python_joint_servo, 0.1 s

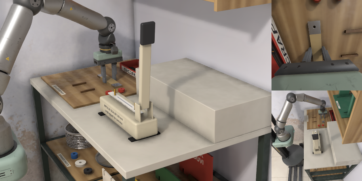R joints -34 35 -18 86 12 61 103, 573 213 22, 0 0 -100, -100 -1 0, 33. Torso joints 391. Base. Camera -122 -1436 645, 41 84 -36, 89 -46 -4
arm.servo_j([-0.592, 0.617, -0.311, 1.503, 0.207, 1.059, 1.791])
arm.gripper.move(0.033)
torso.move(0.391)
base.move(0.000, 0.000, 0.000)

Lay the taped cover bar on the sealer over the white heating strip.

arm.servo_j([-0.592, 0.612, -0.312, 1.499, 0.205, 1.067, 1.792])
arm.gripper.move(0.023)
